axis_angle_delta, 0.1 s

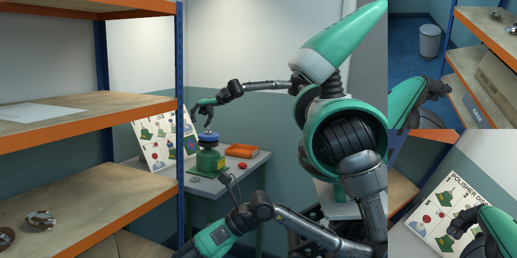R 532 -341 260, 28 -8 -96, 92 -26 29, 44, tips 15 18 124, 23 76 125, 7 76 125, -10 40 66, -22 39 59. L 415 304 76, 53 -48 -71, -54 -83 16, 96, tips 15 12 123, 21 -106 124, 4 -106 125, -13 -107 122, -28 -104 102. Base. Camera 246 1010 569, 22 -95 -24, -97 -23 0

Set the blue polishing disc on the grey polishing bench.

right position: -1.3 -5.5 0.0; rotation: 0.27 0.96 -0.05 10.2; gripper: 4.4; thumb: 0.0 0.0 0.0; index: 0.0 0.0 0.0; middle: 0.0 0.0 0.0; ring: 0.0 0.0 0.0; little: 0.0 0.0 0.0
left position: 0.0 0.0 0.0; rotation: 0.67 0.60 0.43 0.1
base: 0.0 0.0 0.0
